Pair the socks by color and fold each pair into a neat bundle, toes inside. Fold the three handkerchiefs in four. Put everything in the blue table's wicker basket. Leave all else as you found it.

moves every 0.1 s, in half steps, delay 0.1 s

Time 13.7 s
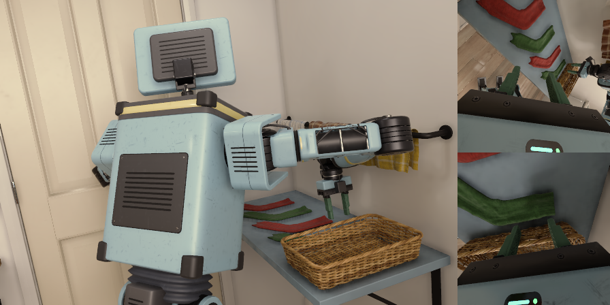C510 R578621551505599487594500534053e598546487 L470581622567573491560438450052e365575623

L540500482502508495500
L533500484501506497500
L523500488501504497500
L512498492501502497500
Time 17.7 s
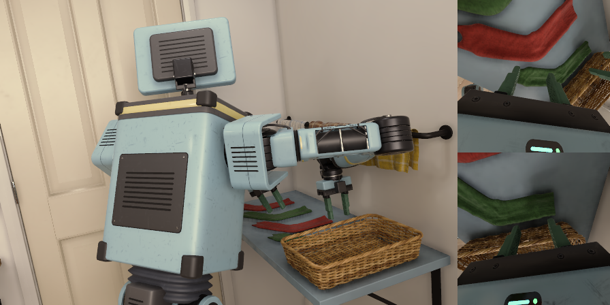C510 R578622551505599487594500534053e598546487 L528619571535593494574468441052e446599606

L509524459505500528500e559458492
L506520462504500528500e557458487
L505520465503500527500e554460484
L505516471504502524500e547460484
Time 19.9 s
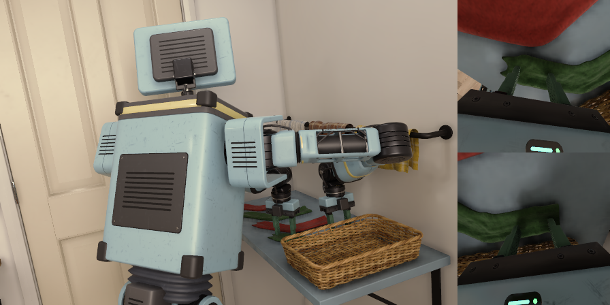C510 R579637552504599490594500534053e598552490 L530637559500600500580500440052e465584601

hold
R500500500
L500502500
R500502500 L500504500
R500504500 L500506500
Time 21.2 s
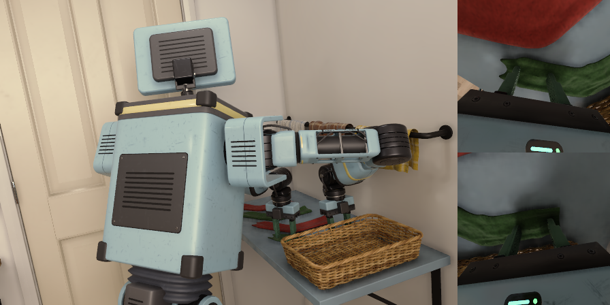C510 R579639552504599490594499535050e598553490 L531640559500600500580500440052e465584600

hold
L500508500
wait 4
R499506498500500500494 L502506499500500500490
R497506497 L503506497500500500490
R497506497499500503490 L503506497500500500493
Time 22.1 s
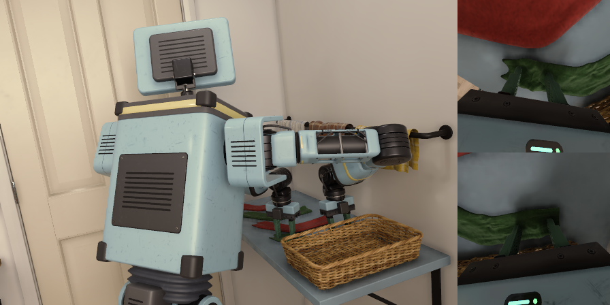C510 R578639551504599491594499535045e598553490 L531640559501600500580500440042e465584600

R497504497 L503506497
R495504498500500500490 L503504497501500502494
R494506496500500500490 L505506496
R494506496498500501497 L505506496500500500494
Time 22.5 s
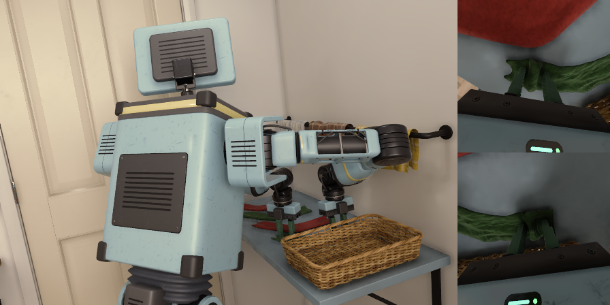C510 R577639551504599491594499535031e598553490 L532640558500600501580500440033e466584599

L505504496
R495506498500500500492 L504506499500500500494
R494506496 L505506496
R494506496498500501496 L503506497500500500494
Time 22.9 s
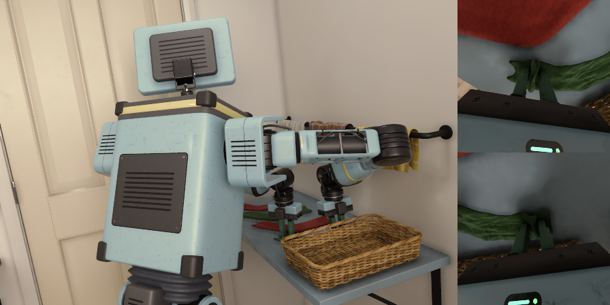C510 R576639551504599491594499534020e598553490 L533640558500600500580500440021e467584598

R494506496 L503506497
R497506497498500501493 L504506499501500502495
R496506495 L505506496
R494506496500500500497 L505506496500500500496
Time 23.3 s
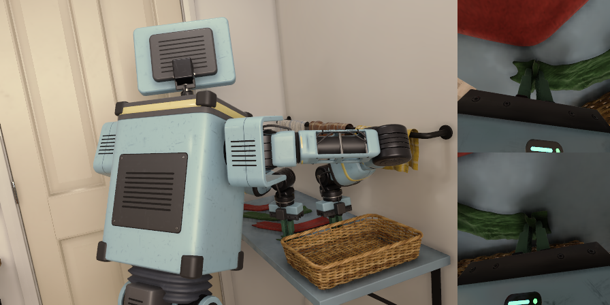C510 R575639550504599490594499535010e598553490 L533640557500600500580500440011e468584597

R494506496 L505504496
R494506496 L503506497
L505506496
R497506497
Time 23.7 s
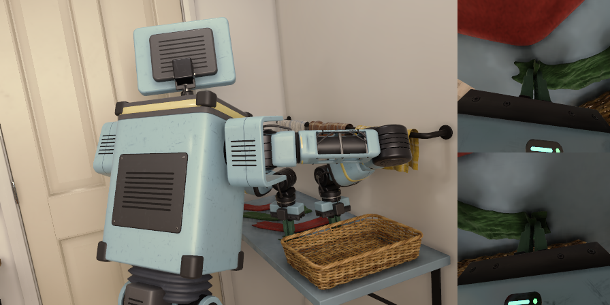C510 R574639550504599491594499534005e598553490 L534640556500600500580500440005e468583596

hold
R499506496
hold
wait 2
R498488501 L499488503
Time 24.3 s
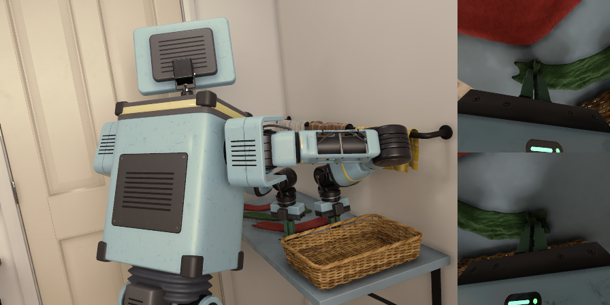C510 R574639550504599491594499535005e598553490 L534640556500600500580500440005e469583596

R498468505499500503500 L498468507
R495450517 L496450514
R490444525 L491444522
R483444538501500502500 L485444535
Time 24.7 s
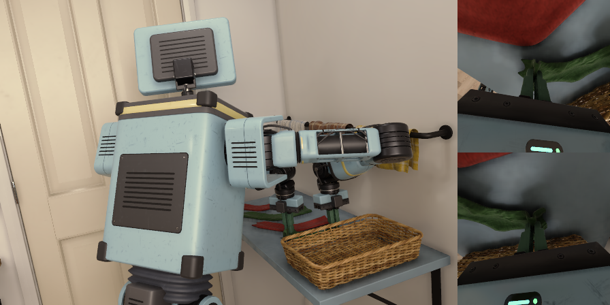C510 R573630553503599490594500534005e598550490 L533630559500600500580500440005e468579600

R480450547503500501500 L478448548499500503500
R477460555503500501500 L475458555
R472472559503500501500e497486558 L472472559
R471484563503500501500 L472484560500500500500e465474550
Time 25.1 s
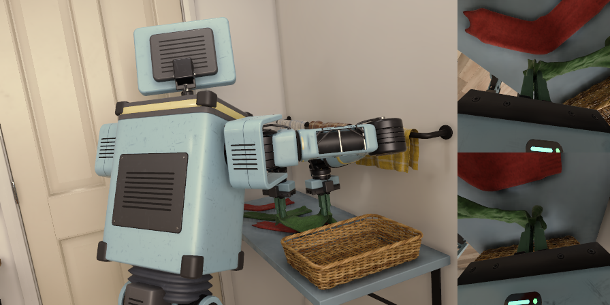C510 R568621564502600493594501535005e598547501 L528621571500600500580500440005e462575610

R473494562503500501500 L472494560e461476547
R474498564504500501500 L473498562
R472500565504500501500 L472500565
R470500567504500501500 L470500567
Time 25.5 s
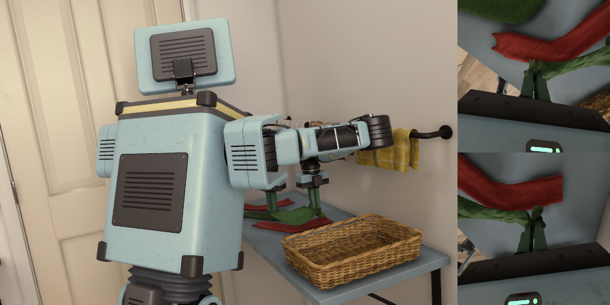C510 R561620579501600495594501534005e595547515 L522620585500600500580500440005e454571619

R470500567505500502500 L470500567
R470502567 L472500567
R472502565503500501500 L472502565
R474506564 L471508563
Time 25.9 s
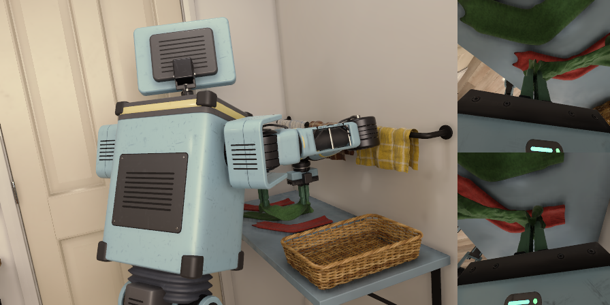C510 R555620593500600497594501534005e590549528 L516620599500600500580500440005e444570626

R473512562504500501500 L471512563
R475520557 L475518557
R479522550e471508544 L479522550
R483518538 L482520538
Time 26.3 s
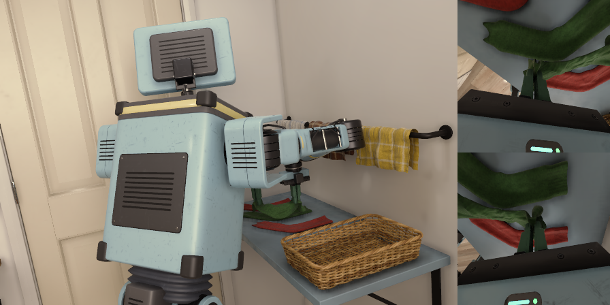C510 R549623606499600499594501534005e583551539 L510623612500600500580500440005e435571630

R488512527 L486514528
R494508513
R499504504503500501500 L499502503
hold
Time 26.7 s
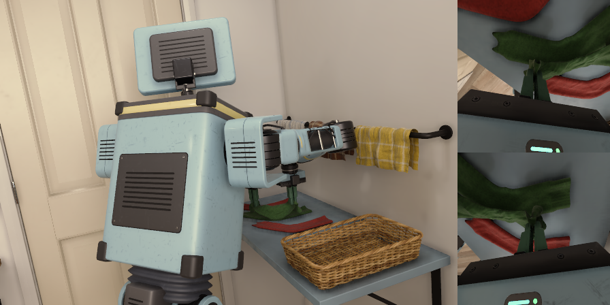C510 R548625610499600499594501535005e581552543 L508625615500600500580500440005e433571631

hold
hold
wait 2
R502504506 L500504506
R505508513 L501508515
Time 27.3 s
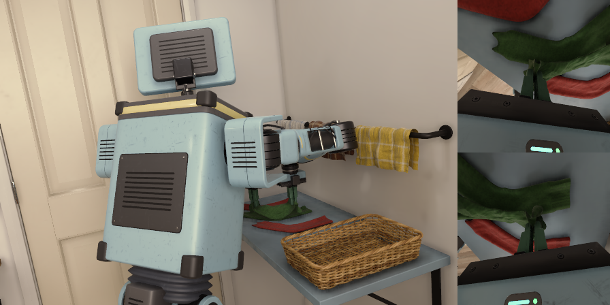C510 R548625610499600500594501535005e581553543 L508625615500600500580500440005e433571631

R505514520 L499516522
R503518522 L500520523
R501522521 L501522521
R500522519 L504522518
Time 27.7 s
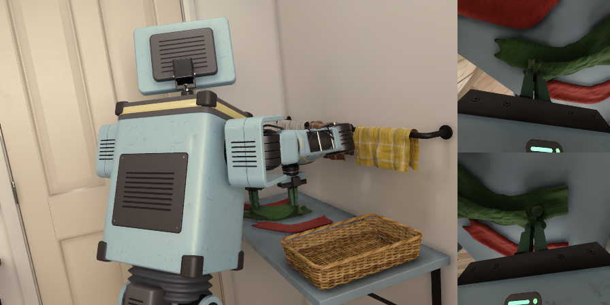C510 R549629614499600500594501535005e578555546 L509629620500600500580500440005e432572630

R497524516 L505524513
R496526512 L506526511
R494524508 L506524506
R494522506 L506522504
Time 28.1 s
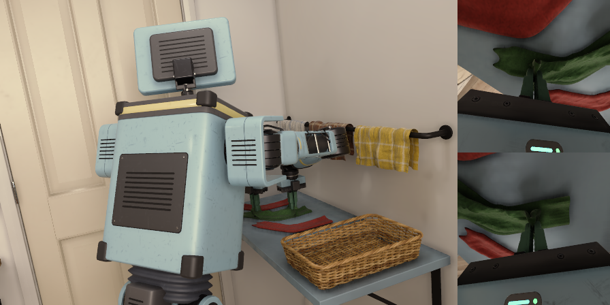C510 R548634617499600499594501535005e575558548 L510634623500600500580500440005e433574629

R493518505 L506518504
R494514502 L503514503
R498508501 L503506501
hold
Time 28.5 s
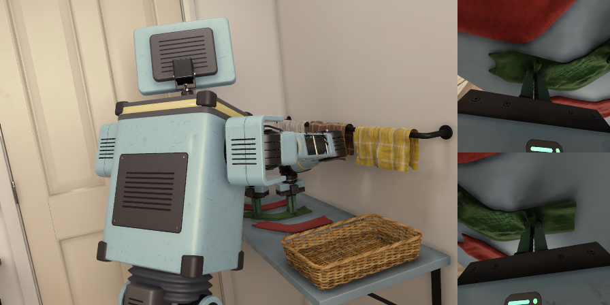C510 R547638618499600500594501535005e574560549 L511638623500600500580500440005e434575628

hold
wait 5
R503502501500500500504 L498502501500500500504
R505502502 L497502503
R508502504500500500511 L494500506501500502509
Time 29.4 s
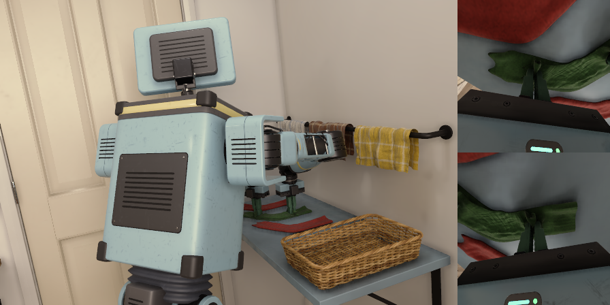C510 R547638618499600500594501535008e574560549 L511638624500600500580500440007e434575629

R508500504 L492500507
R510500503500500500508 L491502505500500500508
R510500503 L491504505
R510502503500500500508 L494502506500500500508
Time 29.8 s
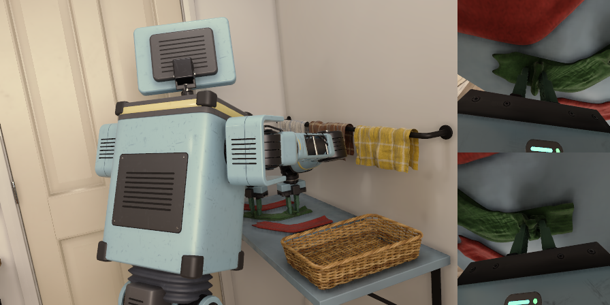C510 R549638619499600500594501535024e574560549 L509638625500600500580500440024e432575629

R510502503 L494502506
R508502504500500500508 L491502505500500500508
R508502504 L491504505
R508502504500500500508 L493504505500500500508
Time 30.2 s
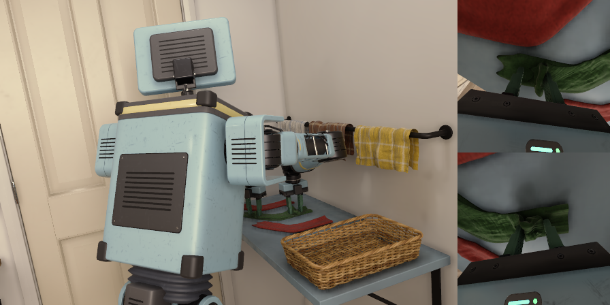C510 R551638619499600499594501535040e574561549 L507638626500600500580500440040e431575630

R510500505 L494502506
R510500505500500500508 L492502507500500500508
R510502503 L492502507
R507504502 L493502505
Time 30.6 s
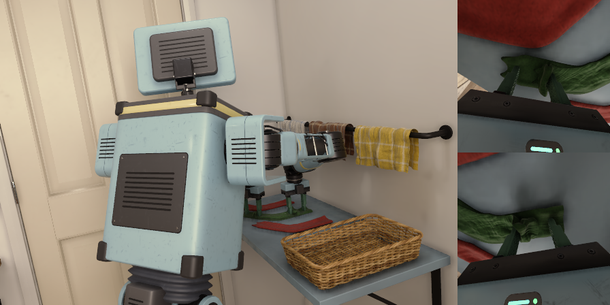C510 R553638620499600499594501534056e574561550 L506639628500600500580500440056e429575630

R505502502 L495502504
R503502501
hold
hold
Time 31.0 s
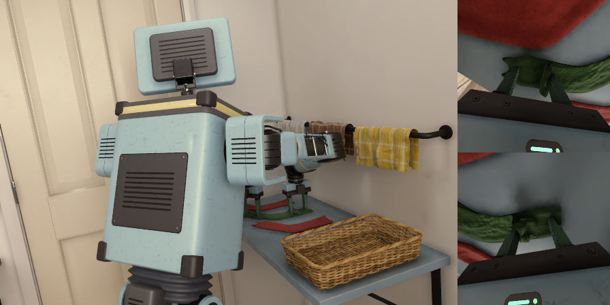C510 R554639620499600499594501534056e573561550 L505639628500600500580500440056e428575630

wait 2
L500500500
L500496500
L500494500
L500492500
hold
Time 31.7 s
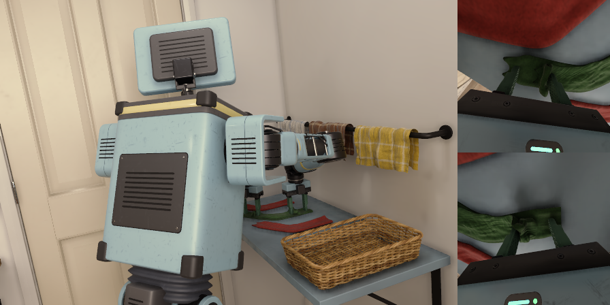C510 R554639620499600499594501534056e573561550 L505638628500600500580500440056e428575631

hold
L500500500500500500492
hold
L502500499
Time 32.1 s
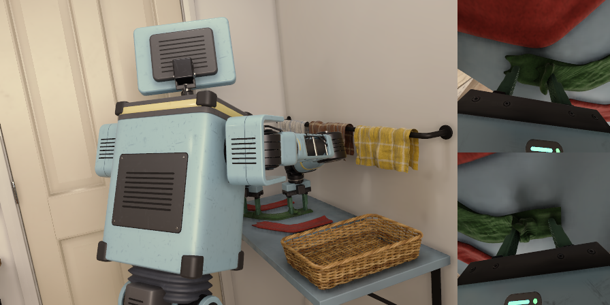C510 R554639620499600499594501534056e573561550 L505638628500600500580500440048e428575631

hold
L502500499500500500488
L504500499
L507498495500500500487
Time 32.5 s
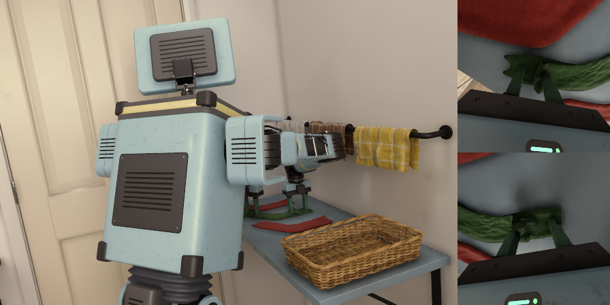C510 R554639620499600499594501534056e573561550 L505638628500600500580500440036e429575631

L510500492
L512500492500500500490
L513500489
L513500489500500500495
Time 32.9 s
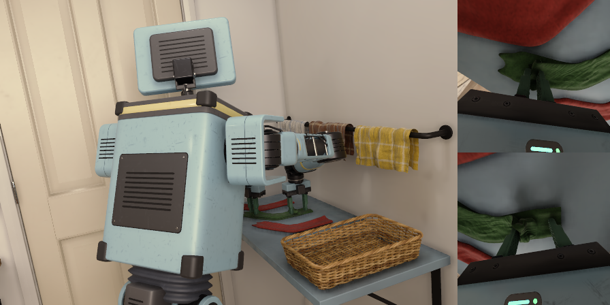C510 R554639620499600499594501534056e573561550 L508637626500600500580500440013e431575630

L510500492
L507500495
L505500496
hold
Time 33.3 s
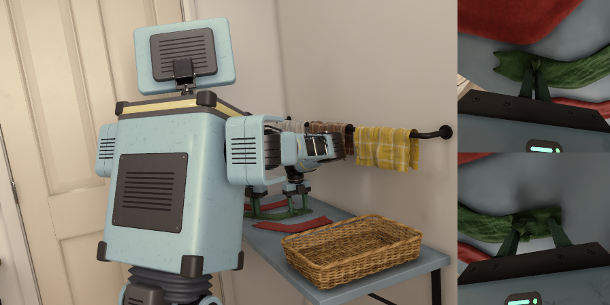C510 R554639620499600499594501534056e573561550 L509637624500600500580500440007e433575629

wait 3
L500502500
L500506500
L500508500
L500506500
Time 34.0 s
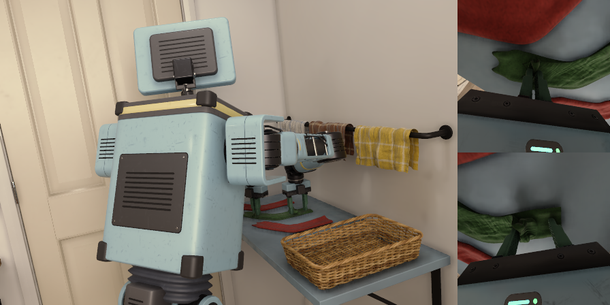C510 R554639620499600499594501534056e573561550 L510638624500600500580500440007e433575629

L500506500
L500508500
L500508500
hold
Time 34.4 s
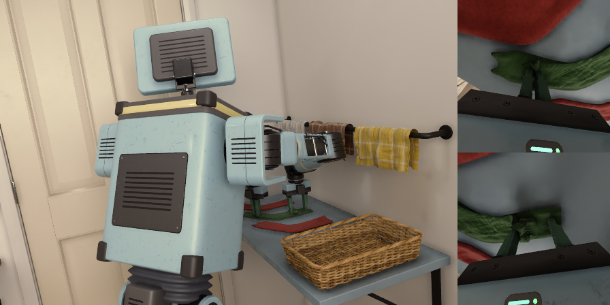C510 R554639620499600499594501534056e573561550 L510639624500600500580500440007e433575629

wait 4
L498508501500500500508
L497506503
L493506505500500500508
L492506507
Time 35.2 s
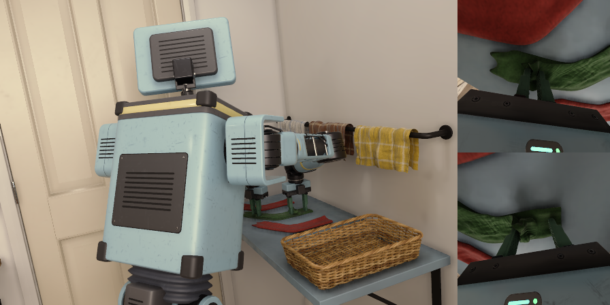C510 R554639620499600499594501534056e573561550 L509639625500600500580500440020e433575629

L492506507500500500507
L491508505
L491508505501500502507
L489506506
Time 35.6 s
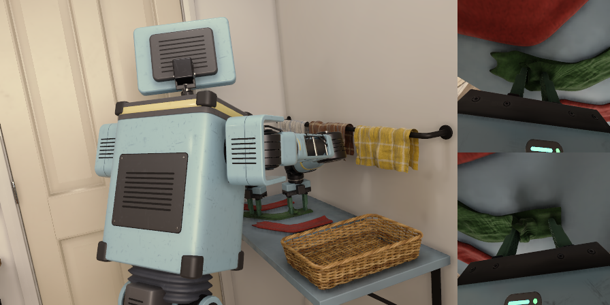C510 R554639620499600499594501534056e573561550 L508639625501600500580500440033e432575629

L490506508498500501507
L490508508
L491506505501500502506
L491506505
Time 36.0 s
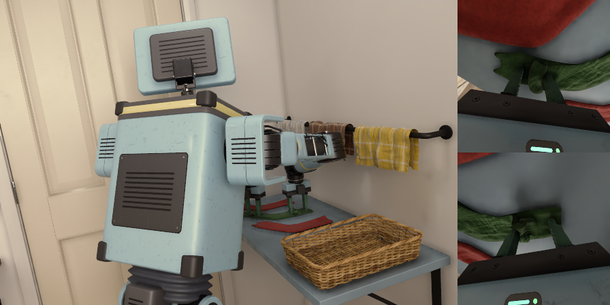C510 R554639620499600499594501534056e573561550 L507639627500600499580499440046e430575630

L493508505501500502507
L491506505
L491508505501500502506
L489508506
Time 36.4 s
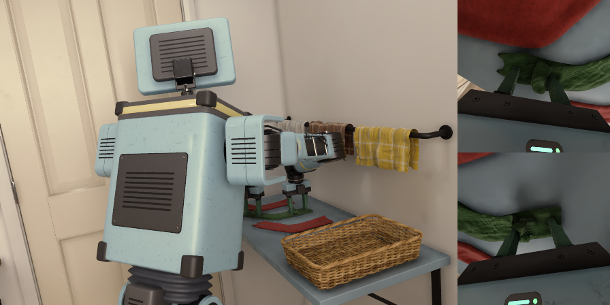C510 R554639620499600499594501534056e573561550 L506639628500600500580500440059e429575630

L491506505
hold
L497508503
hold
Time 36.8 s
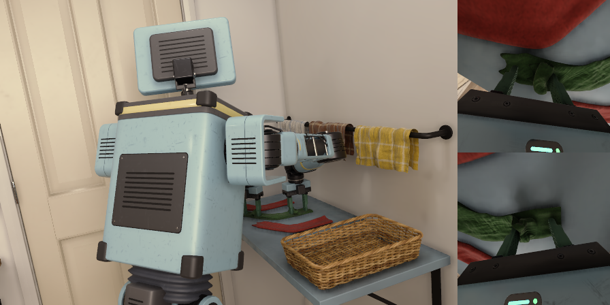C510 R554639620499600499594501534056e573561550 L505639628500600500580499440060e428575631

hold
L496504501501498502500
L496500501
L497498503
L499494503501500502491
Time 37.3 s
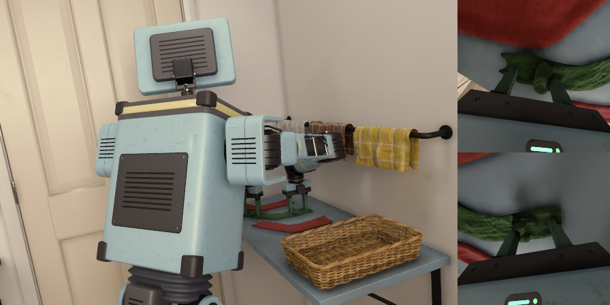C510 R554639620499600499594501534056e573561550 L505639628500600500580500440060e428575631

hold
L501498497500500500485
L505498496
L509500495500500500486
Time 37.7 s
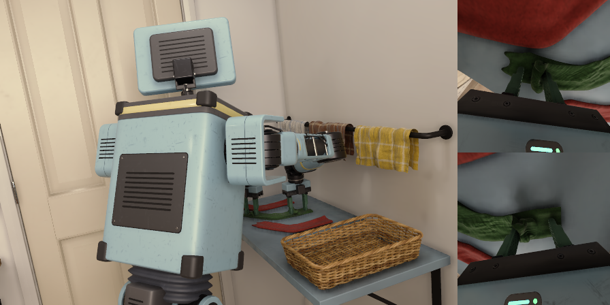C510 R554639620499600499594501534056e574561550 L505638628500600500580500440038e428575631

L512500492
L511500490500500500490
L514500491
L514500491500500500494
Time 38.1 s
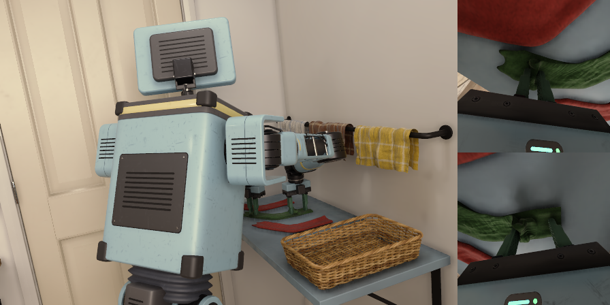C510 R554639620499600499594501534056e573561550 L507638626500600500580500440015e431575630

L512500492
L508500493
hold
L502502499
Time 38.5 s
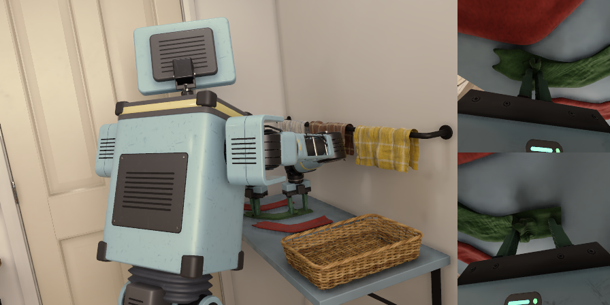C510 R554639620499600499594501534056e573561550 L509638624500600500580500440008e433575629

hold
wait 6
L500502500
L500504500
L500506500
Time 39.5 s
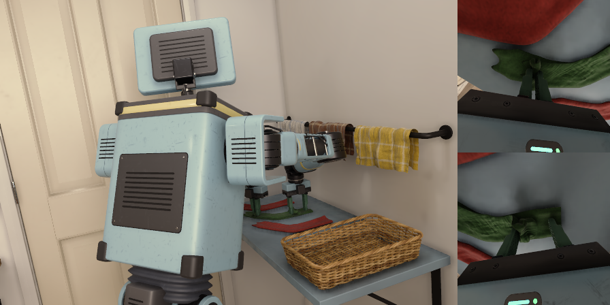C510 R554639620499600499594501534056e573561550 L509638625500600500580500440008e433575629

hold
L500504500
L500506500
hold
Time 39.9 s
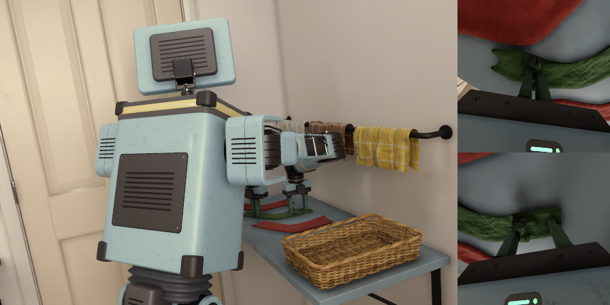C510 R554639620499600499594501534056e573561550 L510639625500600500580500440008e433575629

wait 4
L498504501500500500507
L497504503
L495506504500500500510
L493504505
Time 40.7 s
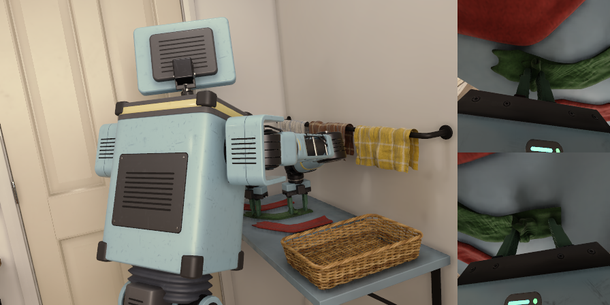C510 R554639620499600499594501534056e573561550 L509639625500600500580500440020e433575629

L493504505501500502506
L493506505
L495504504500500500505
L493504505
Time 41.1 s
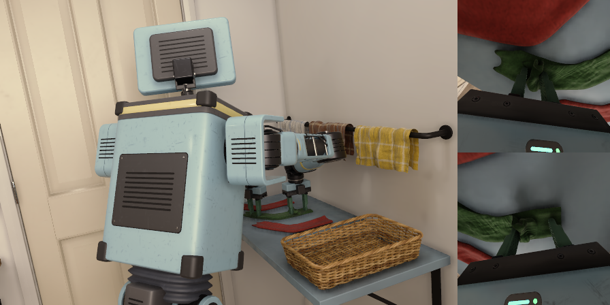C510 R554639620499600499594501534056e573561550 L508639626500600500580500440030e432575629

L493506505500500500506
L491506505
L493504505501500502506
L491504505
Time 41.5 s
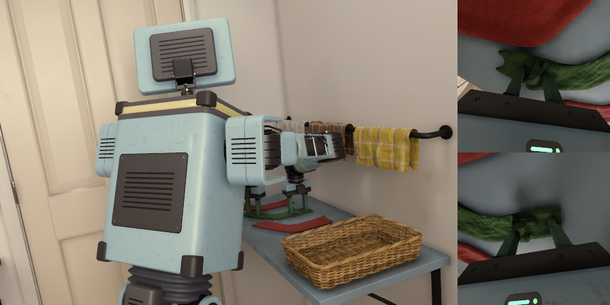C510 R554639620499600499594501534056e573561550 L507639627500600500580500440042e430575630

L493506505501500502505
L493506505
L493504505500500500506
L492504507
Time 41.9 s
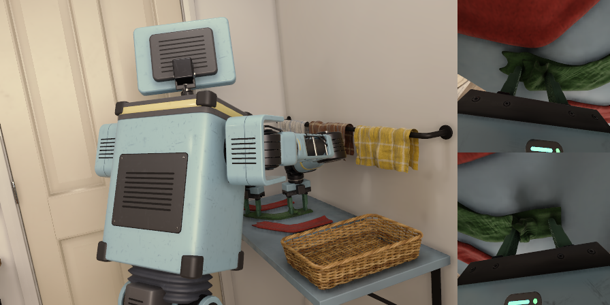C510 R554639620499600499594501534056e573561550 L506639627500600500580500440053e429575630

L494506506501500502505
L493506505
L495504504
L495506504
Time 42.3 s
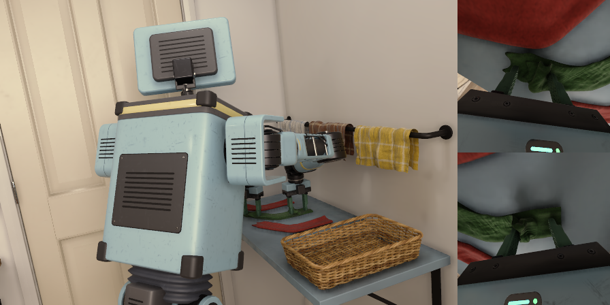C510 R554639620499600499594501534056e573561550 L505639628500600500580500440058e428575631

hold
hold
R500490500 L496494501
R500478500 L496482501
R501472502 L499474503
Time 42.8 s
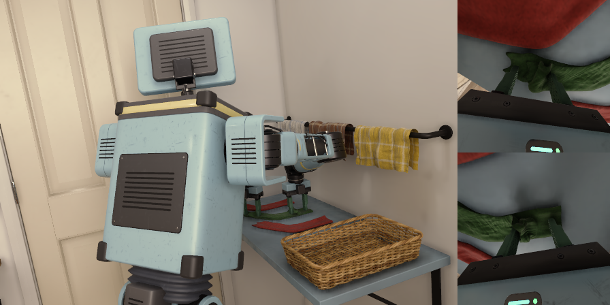C510 R554637620499600499594501534056e574560549 L504638628500600500580500440058e428574631

R500474500 L500472500500500500497
R500474500 L500474500500500500497
R500476500 L500476500
R500486500 L502484499
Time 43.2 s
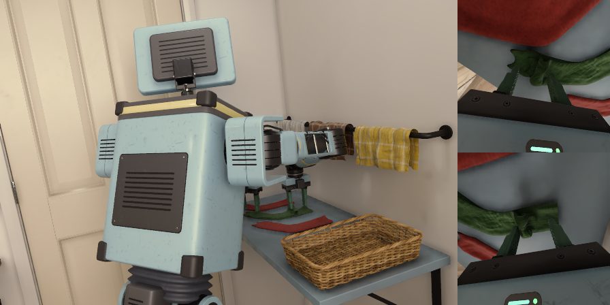C510 R554631621499600500594501534056e575557549 L504632628500600500580500440055e428571632

hold
R500500500 L500500500
hold
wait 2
Le501490504
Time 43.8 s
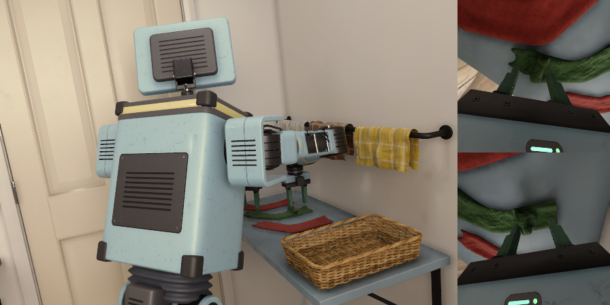C510 R554630620499600499594501534056e575557549 L505631628500600500580500440055e428571632

Le503468509
Le506454511
Le508448510
L502500499e509448507
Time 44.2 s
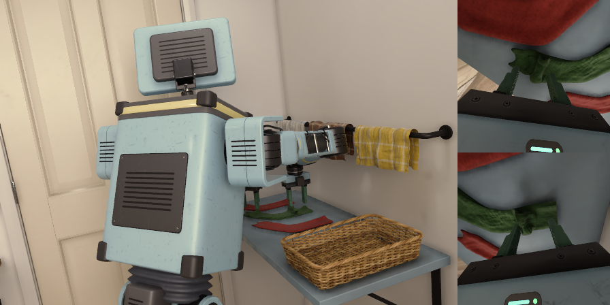C510 R554630620499600500594501534056e575556549 L504631628500600500580500440055e429562634

Le513448506
Le514446504
Le515448499
Le516448497
